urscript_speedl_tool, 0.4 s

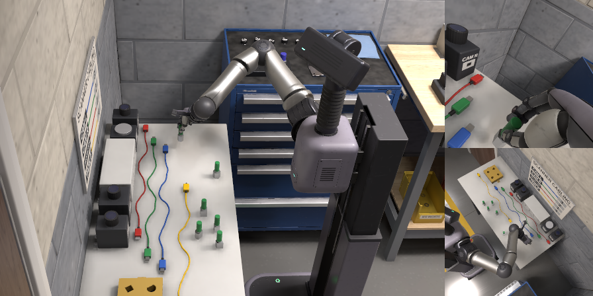R -86 1225 1565, -35 94 -2, -6 0 100, 9, tips 13 28 104, 20 49 105, 5 50 105, -8 34 51. Base. Camera 1311, 3 64 77, 100 -5 0

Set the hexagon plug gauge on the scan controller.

speedl(in_tool([0.207, -0.102, -0.020, 0.00, 0.00, 0.00]), a=5)
rq_move(255)
set_thumb([0.001, 0.006, -0.001])
set_index([0.000, -0.003, -0.001])
set_middle([0.000, -0.003, -0.001])
set_ring([0.000, 0.003, -0.006])
set_base([0.000, 0.000, 0.000])
